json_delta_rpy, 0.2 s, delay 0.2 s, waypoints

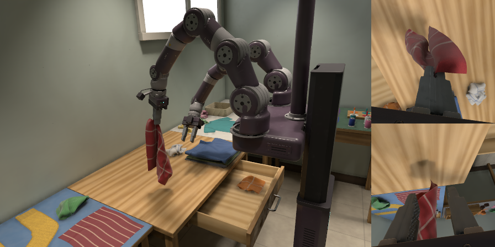R 473 -44 987, -6 67 -74, -100 -9 0, 41. L 501 154 1147, 19 0 -98, 87 -46 17, 2. Base. Camera -198 959 1485, 53 -79 -32, -84 -54 -7

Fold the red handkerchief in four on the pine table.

{"right": {"rotation": {"roll": 0.0, "pitch": 0.1, "yaw": -0.5}}, "left": {"position": {"x": 1.6, "y": -0.8, "z": -0.1}, "rotation": {"roll": 0.9, "pitch": -2.6, "yaw": -5.8}, "grip": 0.05}, "base": {"forward": 0.0, "left": 0.2, "turn_left": 0.0}}
